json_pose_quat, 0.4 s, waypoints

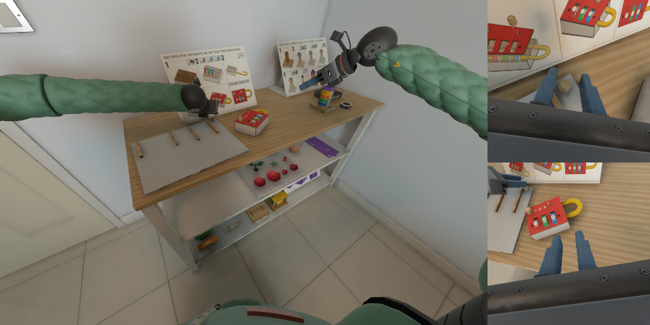R 751 -284 201, 53 57 -63, 73 -68 0, 20. L 865 88 57, 77 -14 -62, -19 -98 0, 34. Base. Camera 143 -9 409, 72 -6 -69, -8 -100 0
{"right": {"position": [0.751, -0.284, 0.201], "rotation": [0.172, -0.828, -0.357, -0.396], "gripper": 0.020}, "left": {"position": [0.865, 0.088, 0.057], "rotation": [0.040, 0.897, -0.084, 0.432], "gripper": 0.034}, "base": [0.000, 0.000, 0.000]}

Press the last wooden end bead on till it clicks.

{"left": {"position": [0.868, 0.087, 0.029]}}
